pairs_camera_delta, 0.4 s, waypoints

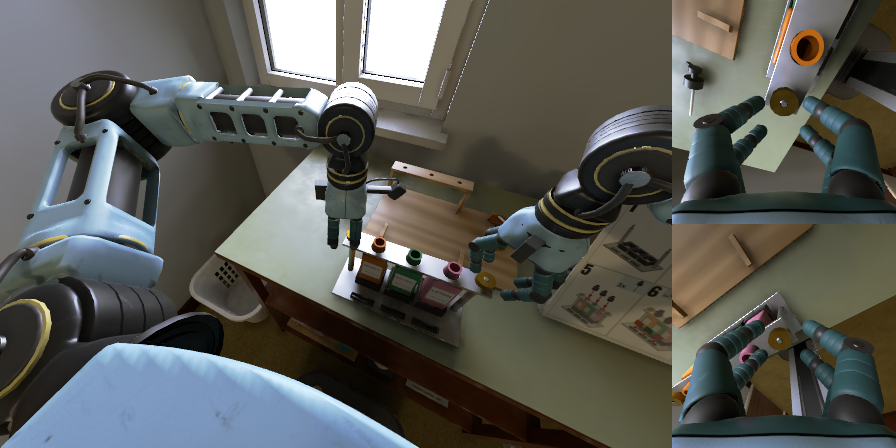R 264 81 370, 0 64 77, 54 64 -54, 38, tips 19 -28 131, 19 27 131, -19 27 131, -19 -27 131. L 17 16 446, 0 64 77, -6 77 -63, 39, tips 19 27 131, 19 -28 131, -19 -28 131, -19 27 131. Base. Camera 508, 0 -64 -77

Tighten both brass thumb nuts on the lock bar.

R: position x=+4 y=+0 z=-1 rotation rx=+0.0 ry=-37.3 rz=-44.9 grip=+1 thumb thumb_x=+0 thumb_y=+0 thumb_z=+0 index index_x=+0 index_y=+0 index_z=+0 middle middle_x=+0 middle_y=+1 middle_z=+0 ring ring_x=+0 ring_y=+0 ring_z=+0 | L: position x=-1 y=+1 z=+1 rotation rx=+0.0 ry=+0.1 rz=+0.1 grip=-1 thumb thumb_x=+0 thumb_y=+0 thumb_z=+0 index index_x=+0 index_y=+0 index_z=+0 middle middle_x=+0 middle_y=+0 middle_z=+0 ring ring_x=+0 ring_y=+0 ring_z=+0 | base forward=+0 left=+0 turn_left=+0.0
